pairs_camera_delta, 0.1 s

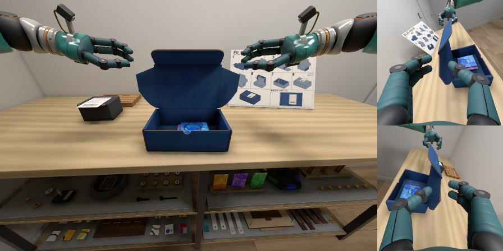R 174 -190 364, -95 11 30, 9 -81 58, 31, tips 0 -25 145, 12 24 147, -12 23 147. L -182 -193 363, 95 11 29, 9 81 -58, 31, tips 0 25 146, 12 -24 146, -12 -24 147. Base. Head 0 30. Camera 247, 0 -87 -50

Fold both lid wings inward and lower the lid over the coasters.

R: position x=+5 y=+7 z=+7 rotation rx=-10.5 ry=+6.2 rz=-2.8 grip=-1 thumb thumb_x=+0 thumb_y=+0 thumb_z=+0 index index_x=+0 index_y=+0 index_z=+0 middle middle_x=+0 middle_y=+0 middle_z=+0 | L: position x=-6 y=+5 z=+8 rotation rx=-10.5 ry=-6.4 rz=+3.2 grip=-1 thumb thumb_x=+0 thumb_y=-1 thumb_z=+0 index index_x=+0 index_y=+0 index_z=+0 middle middle_x=+0 middle_y=+0 middle_z=+0 | base forward=+0 left=+0 turn_left=+0.0
